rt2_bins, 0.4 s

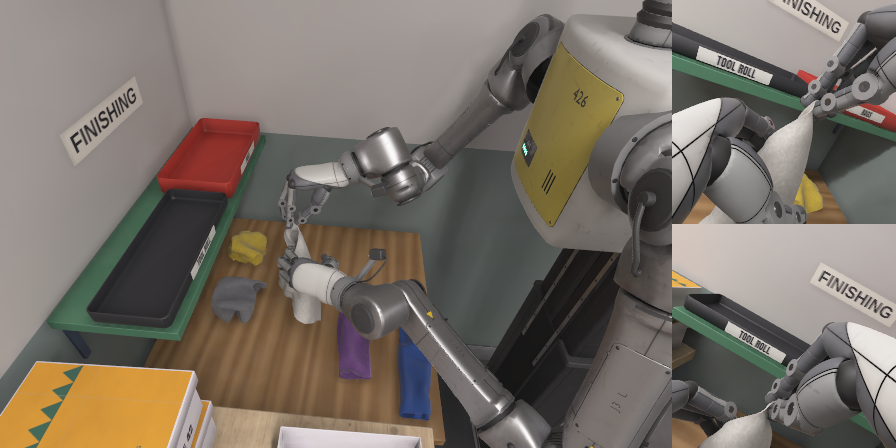R 551 -3 371, 37 19 -91, 92 6 39, 0, tips 17 43 135, 25 54 136, 7 52 136, -11 52 131. L 513 14 293, 15 -87 -47, -99 -9 -14, 49, tips 13 -18 134, 25 -84 135, 7 -83 135, -11 -84 131. Base. Camera 437 574 885, 3 -75 -66, -100 -8 4

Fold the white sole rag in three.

0 128 128 128 128 128 128 254 128 128 128 128 128 128 128 128 128 128 128 128 127 129 125 128 128 128 135 128 128 128 128 128 128 128 128 128 128 128 128 128 128 128
